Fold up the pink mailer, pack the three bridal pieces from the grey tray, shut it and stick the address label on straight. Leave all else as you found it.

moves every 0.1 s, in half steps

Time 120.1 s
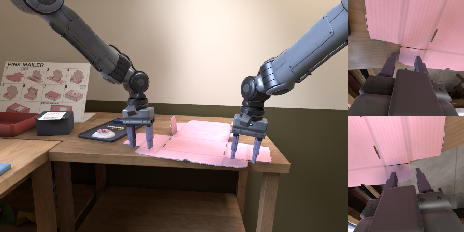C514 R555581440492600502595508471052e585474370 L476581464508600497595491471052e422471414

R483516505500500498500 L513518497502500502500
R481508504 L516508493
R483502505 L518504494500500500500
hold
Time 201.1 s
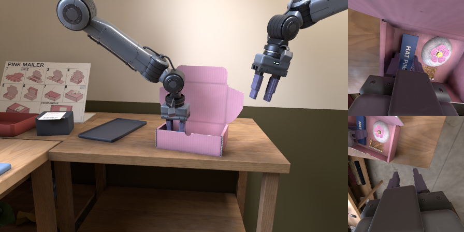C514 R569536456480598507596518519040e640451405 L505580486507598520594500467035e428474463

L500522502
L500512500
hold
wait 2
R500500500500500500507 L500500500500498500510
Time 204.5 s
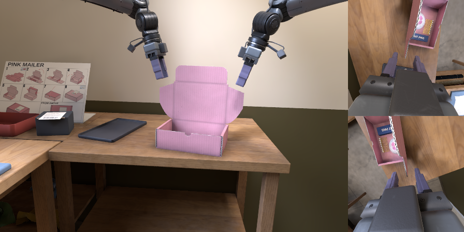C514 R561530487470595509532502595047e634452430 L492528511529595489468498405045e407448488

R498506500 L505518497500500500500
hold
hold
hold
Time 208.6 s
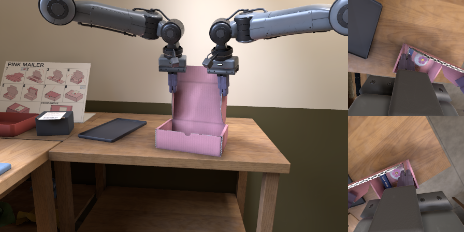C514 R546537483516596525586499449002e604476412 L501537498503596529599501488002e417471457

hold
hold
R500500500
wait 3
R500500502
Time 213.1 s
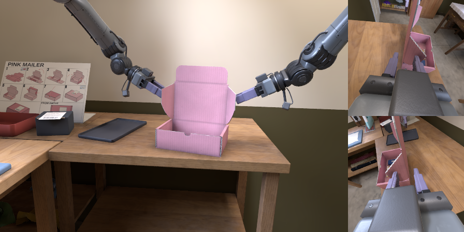C514 R559542486417547529533502594042e640444430 L494542509583547470467498406042e409450487

R469500504 L528500483
R468498508 L528500483
R466498507 L530500484
R464500505 L531500480
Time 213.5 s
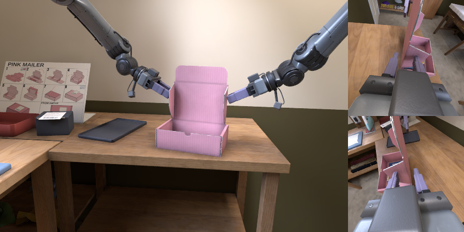C514 R551542488416547529534502594042e638446431 L501542506583547469466498406042e410452486

R465500503e489506514 L529500478
R479500502 L517500487
L507498497
hold
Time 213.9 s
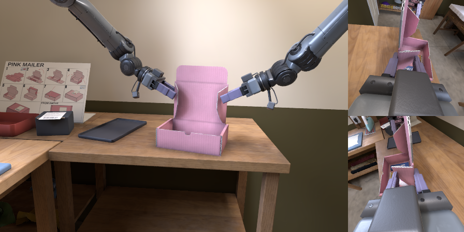C514 R546542488416547529534502594042e636447433 L505542503583547469466498406043e411453485

R498500500
R498500500500500500460 L502500500500500500460
R499500504500500500460 L504500503500500500460
R500500508500500500460 L505500505500500500460
R500500510 L505500505
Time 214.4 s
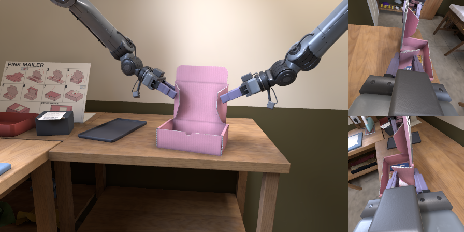C514 R546542489416547529534502594042e636447434 L506542503583547469466498406029e411453486

R500500508 L505502505500500500464
R500500508 L505502507
R500500508502502498500 L504502503502500500500
R497500495511502494500 L500502492511500496500
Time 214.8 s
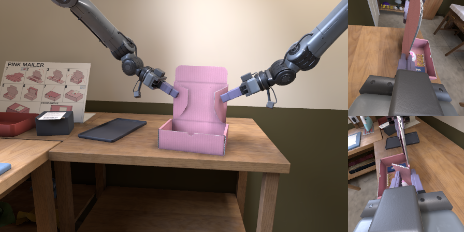C514 R547542491417547531534499594021e636447434 L506542504583547470466500406005e412453486

R490502480520500492490 L496502481522500492500
R486504470526500491486 L493504476528498492500
R487506473529500490500 L493506476531498490500
R485506472531500488500 L493508476531498488500
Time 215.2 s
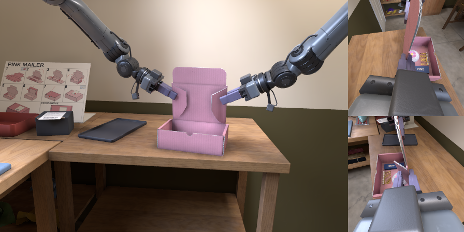C514 R545543485421546540533478592019e637449430 L505543499586546479466522408005e406453480

R485508472531500488500 L491510476531498488500
R485510472531500490500 L491512476533498489500
R487512475531500490500 L493514476533498489500
R487516475531500488500e483524484 L494516478531498490500
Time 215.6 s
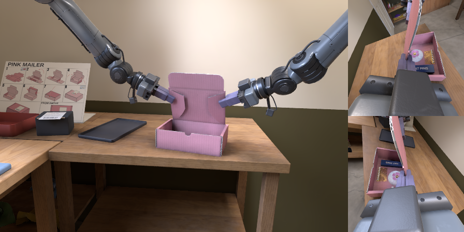C514 R543545480424542550530454584005e635453424 L503545494590541490469546417005e402453473

R487516475531500490500e479528485 L494516478531498490500
R488516477528500492500e477530483 L494516478529498490500
R488514479524502493500 L496516481524498491500
R492508488513502497500 L498510489
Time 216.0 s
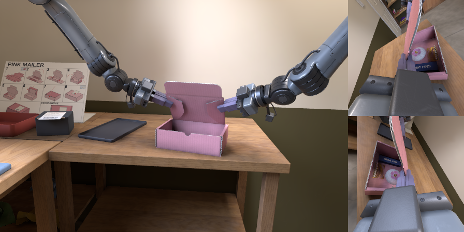C514 R541548475427537558525436572005e631458421 L501548490593536497473564428005e401455468

R495504495 L501504496502498498500
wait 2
R498500500500502502517
hold
R498500498
R503500496
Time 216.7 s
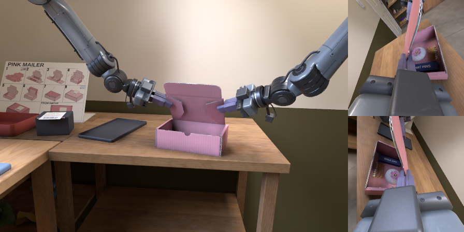C514 R541548475427537558525436572005e631459421 L501548490593536497473564428005e401456468

R520500492
R542500486 L502502498500498500500
R553490481494500499500
R552476476485502495500
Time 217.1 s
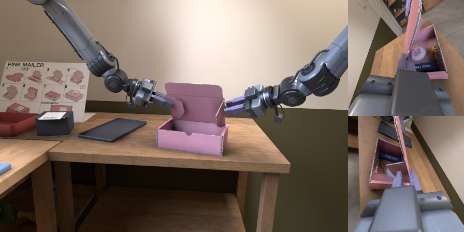C514 R549547472428538558526437573022e635455418 L501548490593536498474565428005e401456468

R535450479473508490500
R512426480462510486500e563416493
R500416482456510485500e554414497
R490418481454510484500e539428500
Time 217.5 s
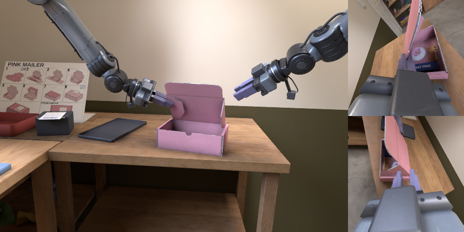C514 R553532468436559550526456586022e648438415 L501548490593536498474565428005e401456467

R466434489456510485500e517460524
R443450500462508486500e494492560
R424472513470506488500
R412490520477504491500
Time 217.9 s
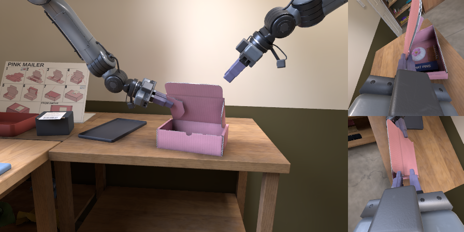C514 R542521467446577534529479593022e647435426 L502548490593536498474565428005e401456467

R405498523481504492500
R407500523481504492500
R409500524481504494500e411530604
R409500524481504494500e402524598
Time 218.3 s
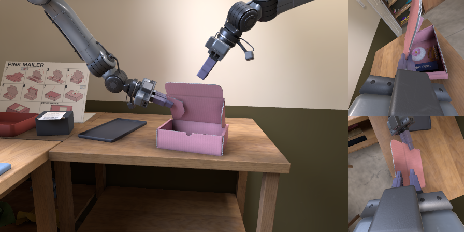C514 R521521472452584524531491595022e631443449 L502548490593536498474565428005e401456468

R409502524483504492500e394522584
R412504520485504495500e396520566
R431510518491504496500
R452514514
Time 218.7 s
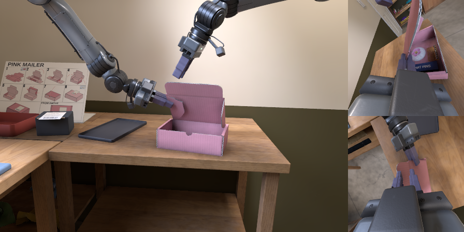C514 R503522478456588516534499594022e609448463 L502548490593536498474565428005e401456467

R476510507498500500500
hold
hold
hold
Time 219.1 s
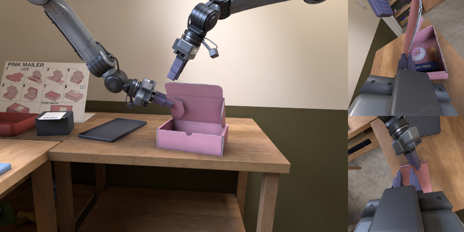C514 R500524479456588516534500594022e606449464 L502548490593536498474565428005e401456467

R496518479500496500478
R491538457502494500500
R489546455509496498500
R489550463518498494500e485524485 L500500502
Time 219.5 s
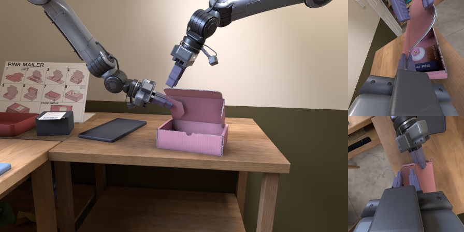C514 R498529473456588516532498595021e605453461 L501548489593536498473565429005e401456467

R493558474526500491500e477518493 L500500502500498498500
R499562487531500488500e467514501 L498502498505500495500
R501564494533500487500e452508512 L498506491509500494500
R504566503533500489500 L498508489514500493500
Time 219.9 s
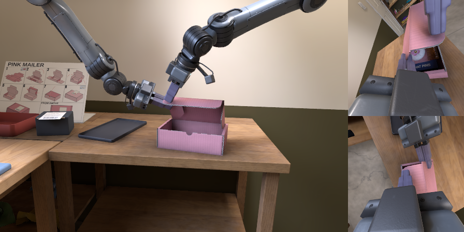C514 R497543468463585537530473592000e597456462 L501550489594535501474570433005e401457466

R508564510531500490500e440516504 L497512485518500492500
R509560514529500490500e450528485 L495516483523500488500
R509552514524502491500e456532476 L496520481527500487500
R509542516520502492500e464528476 L494522480527500489500
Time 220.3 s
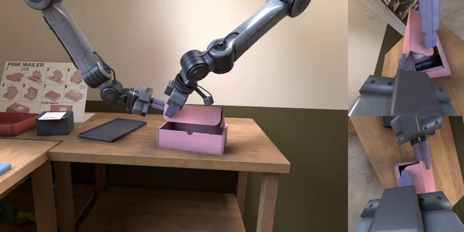C514 R497555470468577555527452584000e585461460 L500553486596528508480583448005e404461462

R506530511513502495500e478522477 L495522483524502491500
R503522505e490518478 L495522485524502491500
R501520496e496516479 L495524485522502492500
R500514492e498514481 L495522487520502494500
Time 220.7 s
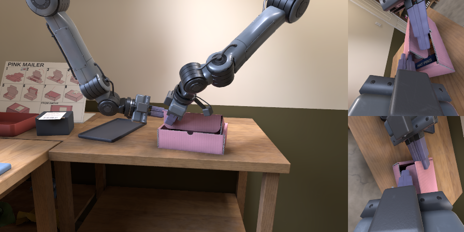C514 R498561470470575559526447581000e582465455 L500557484598518512487593465005e410467458

R505494487500500500500e513508486 L496516491513502499500
R512472482496502499500e531502490
R518460481494502499500e541500490
R518456483492502498500e546500487
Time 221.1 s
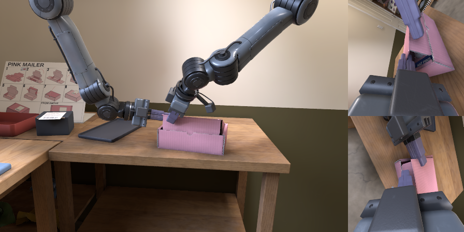C514 R500557466471577556527450582000e588467452 L500559483598516512488595470005e413468457

R515458489490504498500e549500482
R512464501488504499500
R513480515486504499500
R517496528486504497500
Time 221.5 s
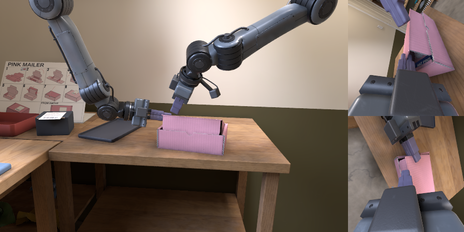C514 R503549466473582550528458586000e598466448 L499559483598516512488595470005e413468457

R518508532486502497500
R520512533486502497500
R517516526486502497500
R514516519488502498500
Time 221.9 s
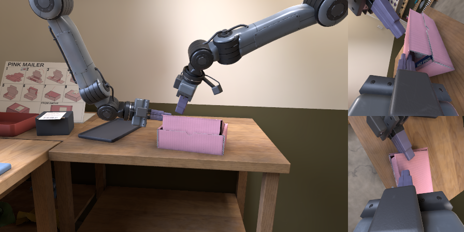C514 R507552473476588541529466589000e603468441 L499559483598516512488595470005e413468457

R506510509492502498500
hold
R500500500
hold
L498502500500500500511
hold
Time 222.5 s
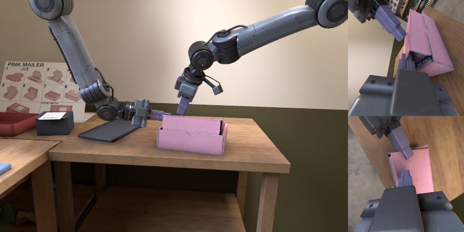C514 R508553474477589538530469590000e603469439 L499559483598516512488595470005e413468457

hold
hold
hold
hold
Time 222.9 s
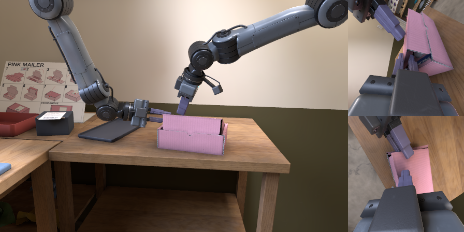C514 R508553474477589538530469590000e603469439 L499559483598516512488595470016e413468457

hold
hold
L496500501
R500504500496498499500 L474498497
R500508498490496498500 L450498494
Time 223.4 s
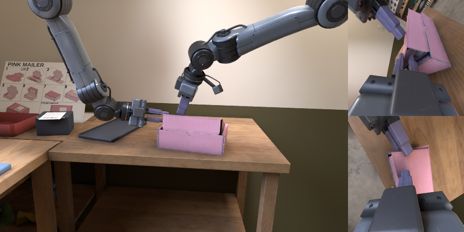C514 R508553474477590536529471591000e603469439 L495559482598516512488595470016e412468457

R500512498488496498500 L440498494
R501514496489498496500 L444496492500498502500
R501522496484500490500 L446490493499488504500
R500534492478502489500 L440486492499478506500
